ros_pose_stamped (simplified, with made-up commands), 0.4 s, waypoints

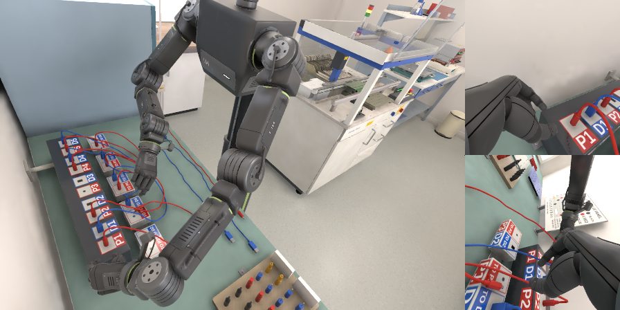R 442 115 135, 49 9 -87, 23 95 23, 10, tips 13 23 104, 13 56 105, 6 37 62, -9 34 55, -18 33 50. L 591 274 131, -16 -73 -67, -98 21 0, 13, tips 13 -21 104, 13 -58 106, 6 -37 62, -8 -33 56, -18 -32 50. Base. Camera 611 612 743, -56 -53 -64, -77 61 18
right_pose: {position: {x: 0.4417, y: 0.1147, z: 0.1352}, orientation: {x: 0.143, y: 0.955, z: 0.083, w: 0.246}}
right_gripper: {position: 0.0105}
right_thumb: {thumb_x: 0.0125, thumb_y: 0.0233, thumb_z: 0.1040}
right_index: {index_x: 0.0127, index_y: 0.0561, index_z: 0.1053}
right_middle: {middle_x: 0.0056, middle_y: 0.0368, middle_z: 0.0621}
right_ring: {ring_x: -0.0086, ring_y: 0.0343, ring_z: 0.0554}
right_little: {little_x: -0.0181, little_y: 0.0329, little_z: 0.0503}
left_pose: {position: {x: 0.5910, y: 0.2738, z: 0.1309}, orientation: {x: 0.575, y: -0.710, z: 0.254, w: 0.318}}
left_gripper: {position: 0.0134}
left_thumb: {thumb_x: 0.0129, thumb_y: -0.0212, thumb_z: 0.1045}
left_index: {index_x: 0.0127, index_y: -0.0579, index_z: 0.1055}
left_middle: {middle_x: 0.0057, middle_y: -0.0366, middle_z: 0.0617}
left_ring: {ring_x: -0.0084, ring_y: -0.0335, ring_z: 0.0557}
left_little: {little_x: -0.0180, little_y: -0.0324, little_z: 0.0501}
base: {forward: 0.0000, left: 0.0000, turn_left: 0.000}

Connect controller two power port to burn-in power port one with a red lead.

right_pose: {position: {x: 0.4314, y: 0.1069, z: 0.0839}, orientation: {x: -0.044, y: 0.916, z: 0.060, w: 0.393}}
right_gripper: {position: 0.0106}
right_thumb: {thumb_x: 0.0125, thumb_y: 0.0232, thumb_z: 0.1041}
right_index: {index_x: 0.0130, index_y: 0.0558, index_z: 0.1054}
right_middle: {middle_x: 0.0055, middle_y: 0.0367, middle_z: 0.0622}
right_ring: {ring_x: -0.0086, ring_y: 0.0343, ring_z: 0.0550}
right_little: {little_x: -0.0179, little_y: 0.0329, little_z: 0.0504}
left_pose: {position: {x: 0.5910, y: 0.2736, z: 0.1307}, orientation: {x: 0.575, y: -0.710, z: 0.254, w: 0.318}}
left_gripper: {position: 0.0135}
left_thumb: {thumb_x: 0.0134, thumb_y: -0.0212, thumb_z: 0.1044}
left_index: {index_x: 0.0133, index_y: -0.0574, index_z: 0.1056}
left_middle: {middle_x: 0.0057, middle_y: -0.0366, middle_z: 0.0619}
left_ring: {ring_x: -0.0085, ring_y: -0.0334, ring_z: 0.0556}
left_little: {little_x: -0.0178, little_y: -0.0324, little_z: 0.0502}
